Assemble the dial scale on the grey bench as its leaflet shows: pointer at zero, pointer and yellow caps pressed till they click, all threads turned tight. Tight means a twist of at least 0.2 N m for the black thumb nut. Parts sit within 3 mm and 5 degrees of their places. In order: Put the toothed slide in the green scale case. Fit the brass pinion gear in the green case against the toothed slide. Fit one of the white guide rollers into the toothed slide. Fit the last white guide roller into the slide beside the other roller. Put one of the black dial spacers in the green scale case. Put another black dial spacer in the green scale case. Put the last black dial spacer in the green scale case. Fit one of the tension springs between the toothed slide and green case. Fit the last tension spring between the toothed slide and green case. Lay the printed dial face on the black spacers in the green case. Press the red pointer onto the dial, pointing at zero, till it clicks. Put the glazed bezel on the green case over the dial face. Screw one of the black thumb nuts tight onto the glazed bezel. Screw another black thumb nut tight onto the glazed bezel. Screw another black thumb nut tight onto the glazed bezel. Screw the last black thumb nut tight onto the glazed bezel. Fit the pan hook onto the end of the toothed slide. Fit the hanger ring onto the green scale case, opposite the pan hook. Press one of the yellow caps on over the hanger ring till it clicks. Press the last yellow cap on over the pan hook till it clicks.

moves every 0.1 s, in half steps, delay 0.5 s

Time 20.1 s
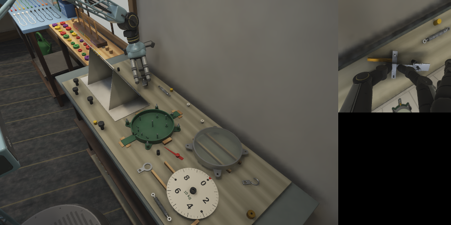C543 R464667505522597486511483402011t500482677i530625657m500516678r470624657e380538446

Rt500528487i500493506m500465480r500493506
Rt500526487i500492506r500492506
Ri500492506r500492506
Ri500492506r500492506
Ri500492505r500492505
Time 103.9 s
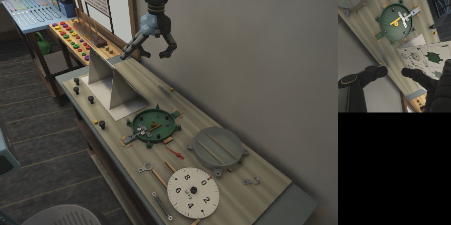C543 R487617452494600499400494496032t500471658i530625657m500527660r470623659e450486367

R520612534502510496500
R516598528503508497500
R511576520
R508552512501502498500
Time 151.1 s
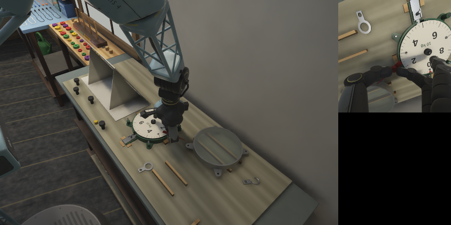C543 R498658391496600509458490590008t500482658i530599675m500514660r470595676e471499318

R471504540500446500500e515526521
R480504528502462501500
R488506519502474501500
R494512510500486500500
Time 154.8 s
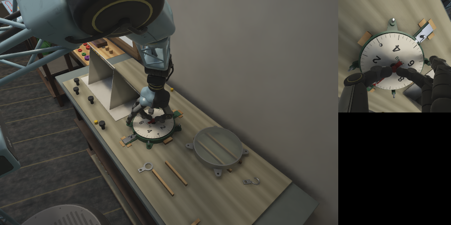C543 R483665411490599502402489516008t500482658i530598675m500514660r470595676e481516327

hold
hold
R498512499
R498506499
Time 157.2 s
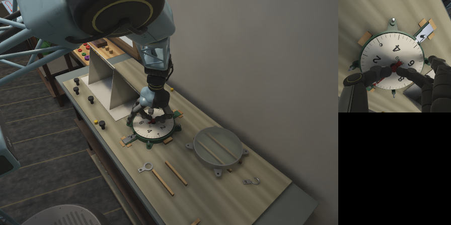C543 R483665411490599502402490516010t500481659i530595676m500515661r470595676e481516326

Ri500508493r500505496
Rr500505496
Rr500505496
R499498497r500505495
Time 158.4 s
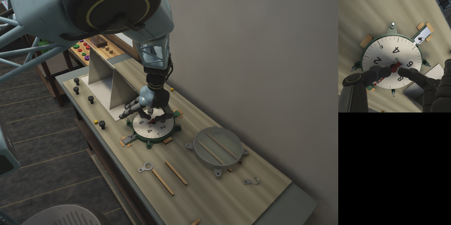C543 R483661408490599502402490516014t500480658i530624657m500518660r470621661e479511322

Rm500501500
Rt500487508i500499500m500513508r500499501
Rt500455516i500498502m500545516r500497502
Rt500420507i500496502m500571510r500496502
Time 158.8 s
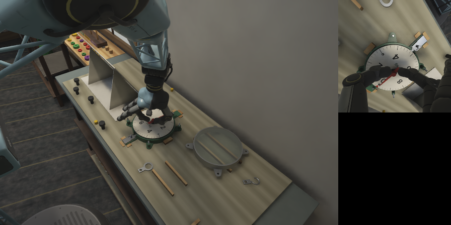C543 R483660403490599502402490516014t500480658i530624657m500518660r470622660e478510319

Rt500415492i500495502m500576498r500495502
Rt500438484i500496501m500561485r500497501
Rt500467485i500499500m500535485
Rt500486491m500516490
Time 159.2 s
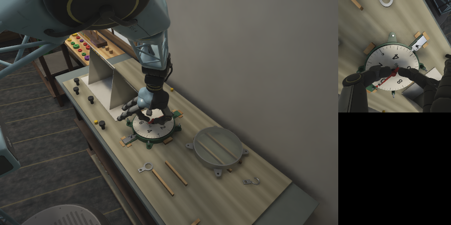C543 R483660403490599502402490516025t500475662i530623658m500524665r470625657e478510320

Rt500493495
R503500499t500497498i500499501m500501499r500499501
R524496490500508496500
R549492481497516492500e492488492
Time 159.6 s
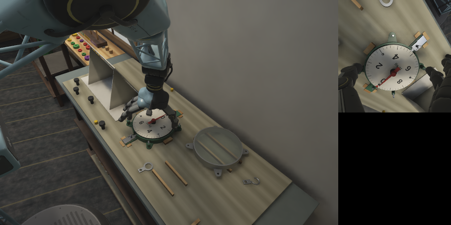C543 R483660403490599502402490516152t500391663i530618660m500609667r470619660e478510320

R582488469496526490500r500499500e493488486
R607488460498534490500e495494481
R623490454499540493500e502506475
R627496451498542495500e509520473
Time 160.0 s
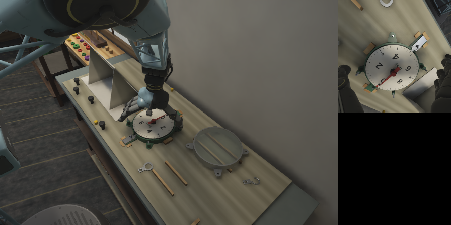C543 R483660403490599502402490517152t500381656i530618660m500617661r470618660e477509319

R628500453499540497500
R628500453501540498500
R625502454501540498500
R618508456499538497500
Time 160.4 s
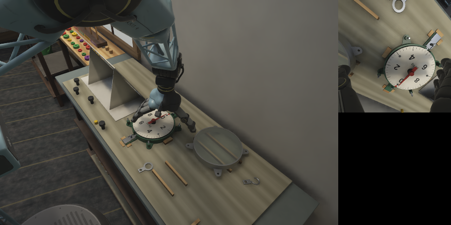C543 R499658398496600501406496533152t500382657i530618661m500617661r470617661e476508317

R594516466499530497500e519544495
R569522474499522497500e517540496
R539524484499512497500e514530504
R522518494499506497500e508516506
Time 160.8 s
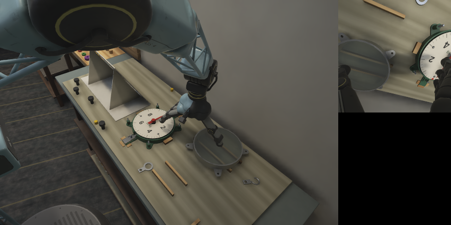C543 R529657387498600502422497563152t500382657i530618661m500617661r470617661e480516311

R507510499e503506503
Re499498502
hold
R499500502500500500500
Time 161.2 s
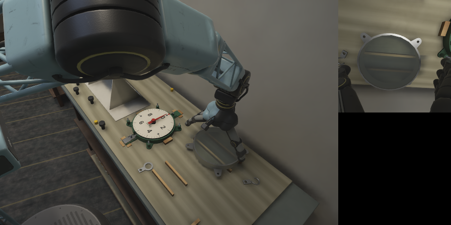C543 R547661380498600501437498577152t500382657i530618661m500617661r470617661e484525310

hold
hold
hold
R497510503
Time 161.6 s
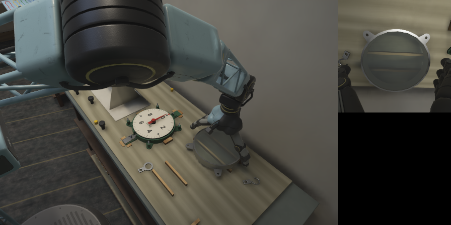C543 R549663379499600501438499578152t500382657i530618661m500617661r470617661e484525310

R495522502500498500500
R497526503
R500520500
hold
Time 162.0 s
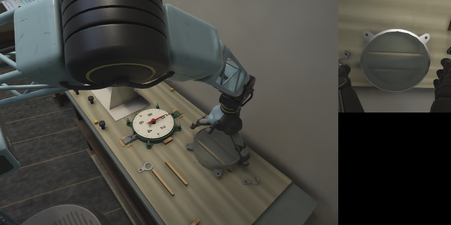C543 R549663379499600501438498578152t500382657i530618661m500617661r470617661e484526310

hold
hold
R498500499t500502502i500497501m500496502r500496502
Rt500504504i500495502m500494503r500494503
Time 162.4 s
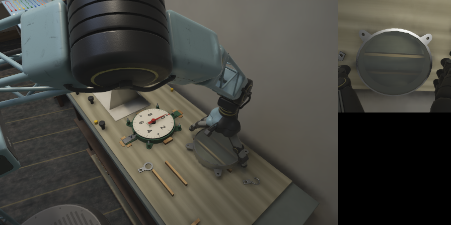C543 R548667380499600501437498578152t500382657i530618661m500617661r470617661e485528311

Rm500494503r500494503
Rt500504504i500495503m500495504r500495504
Rt500505504i500495504m500495504r500495504
Rt500505505i500495504m500496504
Rt500506504i500495504m500494504r500494504
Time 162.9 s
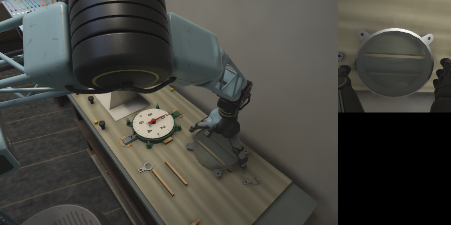C543 R548668379499600501437498578152t500383658i530615662m500613663r470613663e485528311

Rt500506504i500494504m500494504r500495504
Rt500507505i500494504m500494504r500495504
Rt500500501i500495504m500499500r500496503
Rt500498499i500496504r500494504
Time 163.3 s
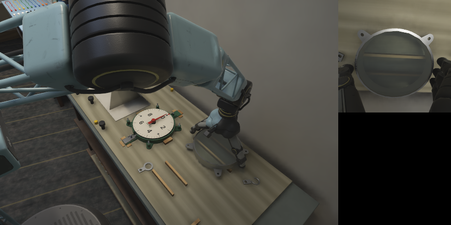C543 R548668379499600501437498578152t500388662i530609666m500608667r470608667e485528311

Rt500498498i500495503r500494504
Ri500493504m500500501r500495503
Ri500495502m500501499r500500499
Rt500513508i500494503m500496502r500494502
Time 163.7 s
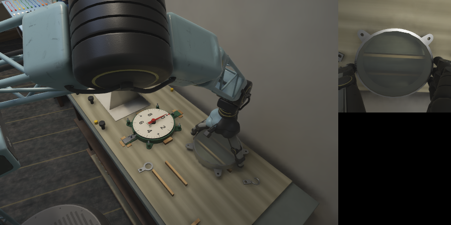C543 R548667380499600501437498578152t500392666i530603670m500605669r470603671e485528311

Rt500525513i500489505m500489505r500489505
Rt500534515i500483506m500485507r500483507
Ri500482507
Rr500483507
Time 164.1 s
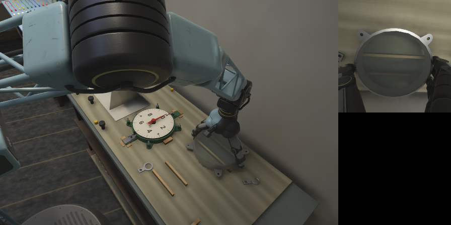C543 R548667380499600501437498578152t500389664i530599673m500606669r470599673e485528311

hold
hold
R491488507
R478474512
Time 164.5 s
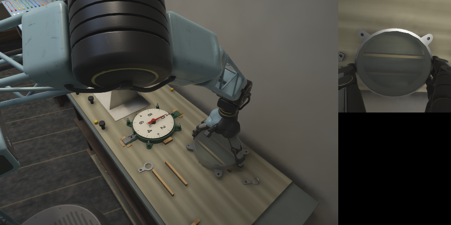C543 R548667379499600501437499578152t500393667i530598674m500603669r470598674e485528311

R453462526501500498500
R427456535
R407456546e470432520
R397460550e470436526
R391472554e472442536
R388482555e473450543
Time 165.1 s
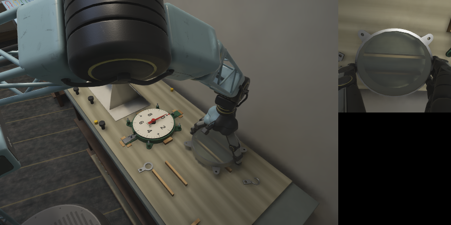C543 R544663382500600501437499578152t500394667i530598673m500603669r470598674e483522312

R387490557e476458548
R388494555e477464551
R391500554500498500500t500529512m500485507r500482507e480470554
R397506550e481478555
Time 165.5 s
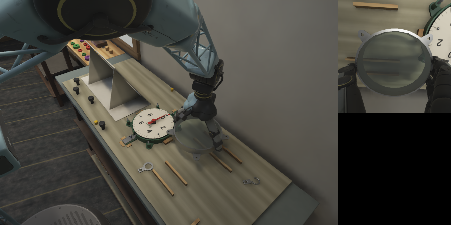C543 R523656392501600501437500578152t500394667i530598673m500603669r470598674e477508318

R416508541e486486548
R438506529
R460506518
R473508513
